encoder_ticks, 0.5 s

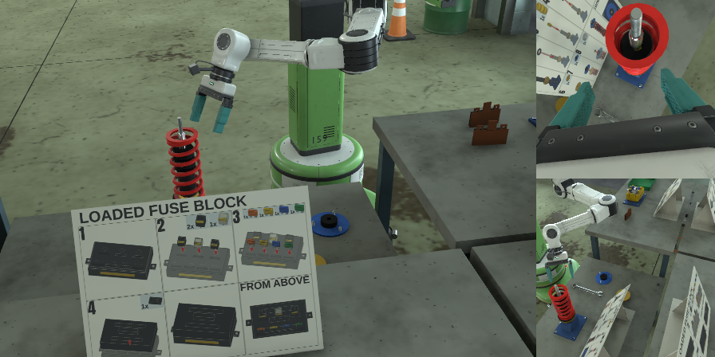R joints 23 92 96 118 120 78 -81, 502 -557 362, 21 -43 -88, -90 -43 0, 94. Torso joints 374. Base. Camera 1956 -813 1079, -82 24 -53, 30 95 -4
2315,3097,3141,3393,3409,2938,1122,94,374,0,0,2048

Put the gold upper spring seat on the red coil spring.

2168,3037,3251,3529,3532,2937,1042,94,372,0,0,2048
